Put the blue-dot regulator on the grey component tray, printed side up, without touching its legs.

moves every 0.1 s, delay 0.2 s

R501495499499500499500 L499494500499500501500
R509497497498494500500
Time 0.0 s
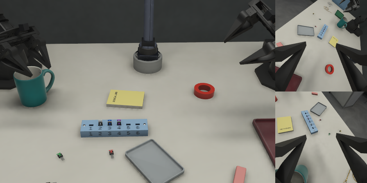C535 R444597405563565458457484411066 L555581401421560488461465585066

R522501495498485502492
R538506493497471506500
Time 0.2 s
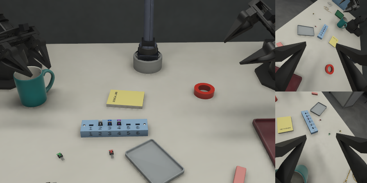C535 R444597405563565458457484411066 L555581401421560488461465585066

R552511491497459509492
R560515490496449511500
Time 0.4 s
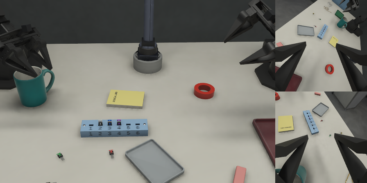C535 R449598404566566465470481407058 L555581401421560488461465585066

R562520490496443512492
R560525491496440512500
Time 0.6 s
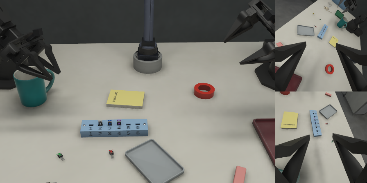C535 R455600403568569477489478403050 L555581401421560488461465585066

R555528493496438513492
R549529494496437513500
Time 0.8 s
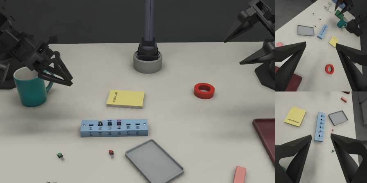C535 R467605401566575502529476407042 L555581401421560488461465585066

R543530494495437514492
R535530494495440513500
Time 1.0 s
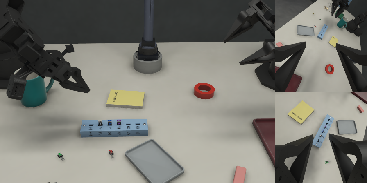C535 R475609400557580521560478423034 L555581401421560488461465585066

R527529494496444513493
R519525495496452511500
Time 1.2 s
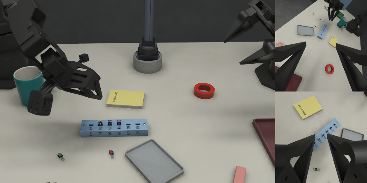C535 R481615399541584536584481449026 L555581401421560488461465585066

R513520496497460509500
R509514497497470506500
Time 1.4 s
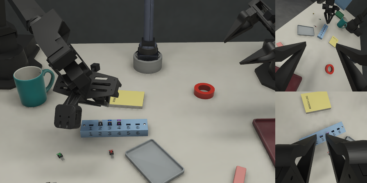C535 R484620399523587544596487475019 L555581401421560488461465585066

R506508498498479504500
R504503498498487502500
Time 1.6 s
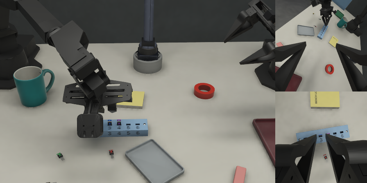C535 R485623398511588546599491494019 L555581401421560488461465585066

hold
hold
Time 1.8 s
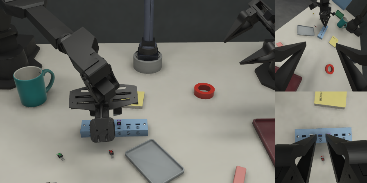C535 R485625398505588547600493502019 L555581401421560488461465585066

hold
hold
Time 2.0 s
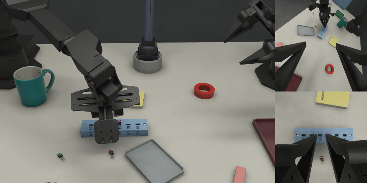C535 R485625398504588547600494504019 L555581401421560488461465585066

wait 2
R502501499502502501500
R502507499505504502500
R502512500507505503500
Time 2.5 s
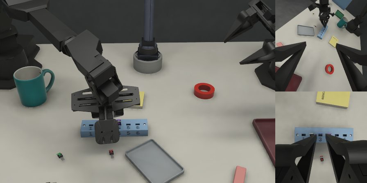C535 R485626398503589546600494505019 L555581401421560488461465585066

R501511500507505503500
R501507499505504502500
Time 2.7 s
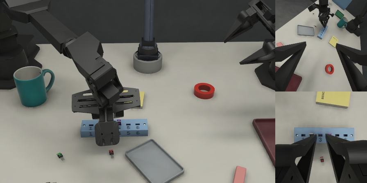C535 R486627398503588548600495503019 L555581401421560488461465585066

R502503499503503501500
hold
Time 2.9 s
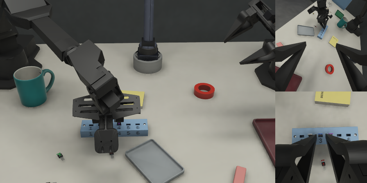C535 R485631399502585553600498500019 L555581401421560488461465585066

hold
hold
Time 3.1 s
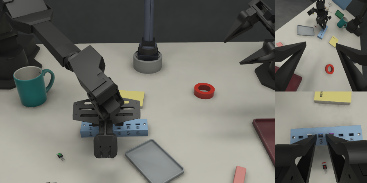C535 R485632399501584554600499498019 L555581401421560488461465585066

R502494498500500499500
hold
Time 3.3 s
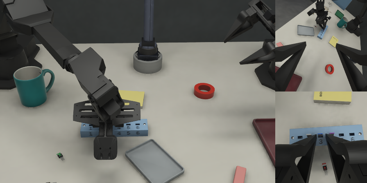C535 R485632399501584555600500498019 L555581401421560488461465585066

hold
hold
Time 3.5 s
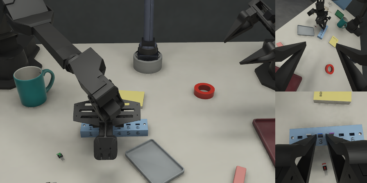C535 R485632399501584555600500498019 L555581401421560488461465585066

R502493498499501499488
hold
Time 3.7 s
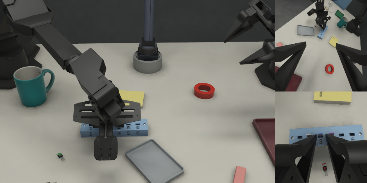C535 R485632399501583555600500498019 L555581401421560488461465585066

hold
R502493498499500498496
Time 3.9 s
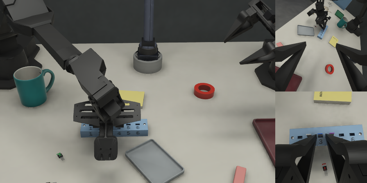C535 R485632399501583555600500498015 L555581401421560488461465585066

hold
hold
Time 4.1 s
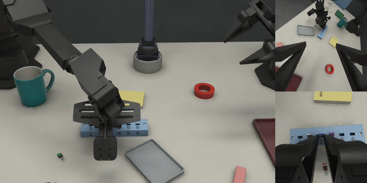C535 R485632399501583555600500498010 L555581401421560488461465585066

R503482497498500497500
R504471496496500496504
R504463496
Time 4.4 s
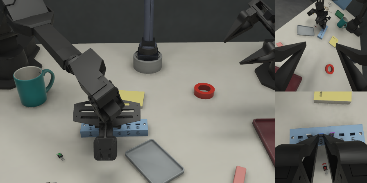C535 R485632399501583555600500498009 L555581401421560488461465585066

R504458495495500495500
R504451491490496492500
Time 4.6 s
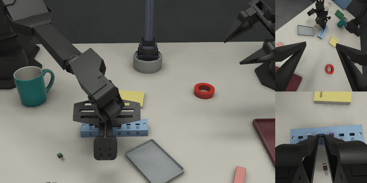C535 R485631399501583556600501498009 L555581401421560488461465585066

R505448485485491488500
R507450477477484483500
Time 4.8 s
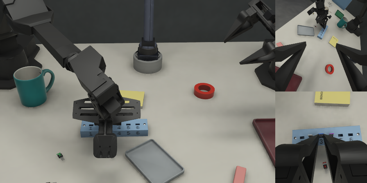C535 R485629399501583555600500498009 L555581401421560488461465585066

R510455470471479479500
R514460466466476476500
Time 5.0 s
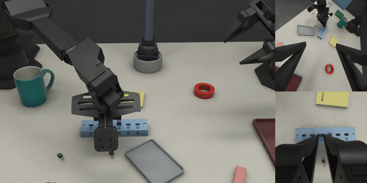C535 R485624396502587549600494506009 L555581401421560488461465585066

R517465464465475476500
R520469464465475475500
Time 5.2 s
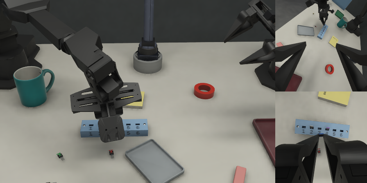C535 R487622392506592539598487517009 L555581401421560488461465585066

R523472464465475475500
R527474466465476474500
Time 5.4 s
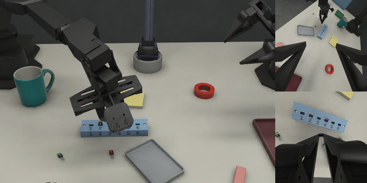C535 R489620387512596524592480533009 L555581401421560488461465585066

R531475468465476474500
R534476472465476473500
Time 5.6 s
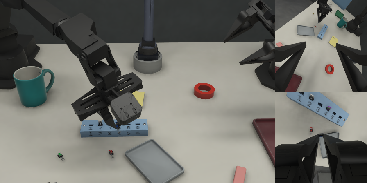C535 R493620380525597508580475554009 L555581401421560488461465585066

R535479477466476474500
R536490484467476474500
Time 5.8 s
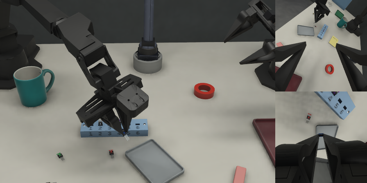C535 R497621377533594499572475565009 L555581401421560488461465585066

R534501490469477476500
R529502495475482479500
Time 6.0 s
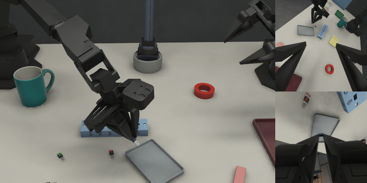C535 R504623373549586488554481582009 L555581401421560488461465585066

R522501497481487484500
R516503498486491488500
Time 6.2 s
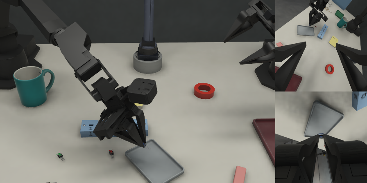C535 R508624372558579484543487589009 L555581401421560488461465585066

R511507498489494491500
R509510499491495492500
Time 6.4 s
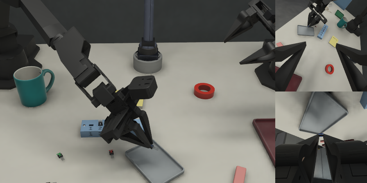C535 R511625372567571480534494594009 L555581401421560488461465585066

R507512499493497494500
R504509499
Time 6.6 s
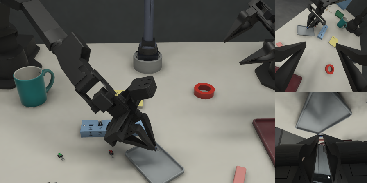C535 R512627372570568479531497595009 L555581401421560488461465585066

hold
hold
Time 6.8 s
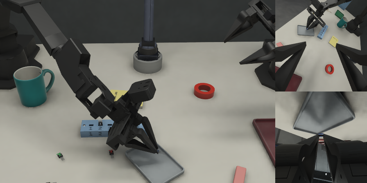C535 R513630372573565478528501596009 L555581401421560488461465585066

hold
hold
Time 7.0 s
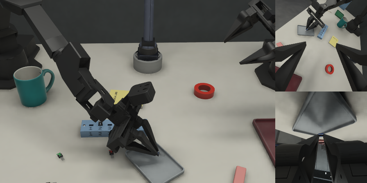C535 R513630372573565478529500596009 L555581401421560488461465585066

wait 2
R501502499501502498500
R501507499502504497500
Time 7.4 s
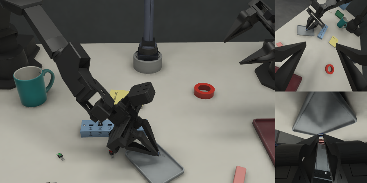C535 R513630372573565478529500596009 L555581401421560488461465585066

R499510499502505497500
R498509498502506498500
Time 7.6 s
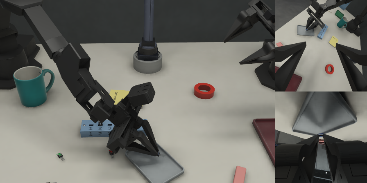C535 R514631372573564478530499595009 L555581401421560488461465585066

R498506498502505498500
hold
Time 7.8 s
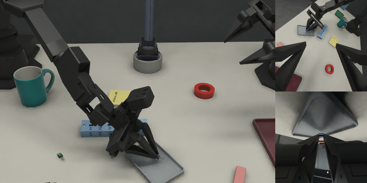C535 R513634371573564477532498595009 L555581401421560488461465585066

R500500499
hold
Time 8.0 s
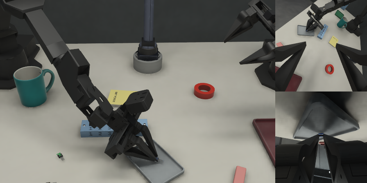C535 R513635371573564476534496594009 L555581401421560488461465585066

hold
hold
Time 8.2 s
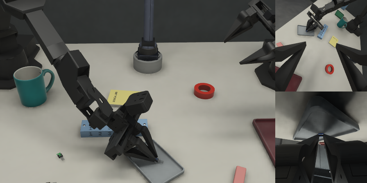C535 R513635371573563476535496594009 L555581401421560488461465585066

hold
R500496499499501500510
R500496499499501500509
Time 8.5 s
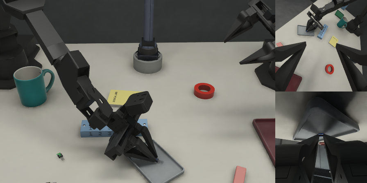C535 R513635371573563476535496594009 L555581401421560488461465585066

hold
hold
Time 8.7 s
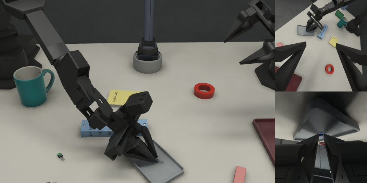C535 R513636371573564476535496594016 L555581401421560488461465585066

R502486500499500498503
R502469499497500497500
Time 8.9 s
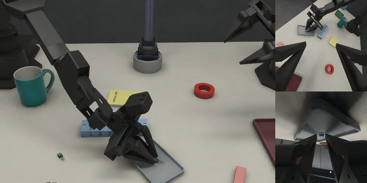C535 R513636371573564475535496593018 L555581401421560488461465585066

R500454502497500498518
R495441507497499500500
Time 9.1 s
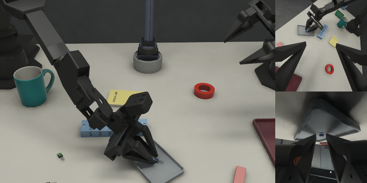C535 R513636371573564475536496593021 L555581401421560488461465585066

R490431514497499502528
R485429521498499504500
